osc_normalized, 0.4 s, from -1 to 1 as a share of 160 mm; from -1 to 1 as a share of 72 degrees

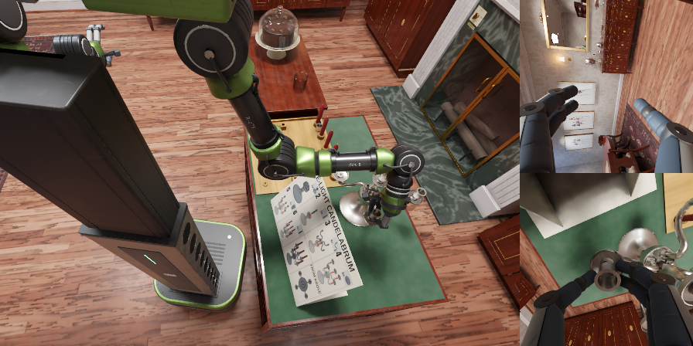R 45 -699 1018, 4 -1 -100, 100 4 4, 25, tips 0 -21 144, 12 21 146, -12 20 147. L 501 325 1233, 95 24 -18, -17 -4 -98, 80, tips 0 49 146, 12 -48 147, -12 -48 147. Base. Camera -347 -345 1817, 53 5 -85, 12 -99 2

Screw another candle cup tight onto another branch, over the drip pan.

[0.011, -0.008, 0.000, -0.023, 0.006, 0.626, 0.62, 0.000, 0.000, 0.000, 0.000, 0.000, 0.000, 0.000, 0.000, 0.000, -0.001, 0.002, 0.000, 0.000, 0.000, 0.000, -0.27, 0.000, 0.000, 0.000, 0.000, 0.000, 0.000, 0.000, 0.000, 0.000, 0.000, 0.000, 0.000]
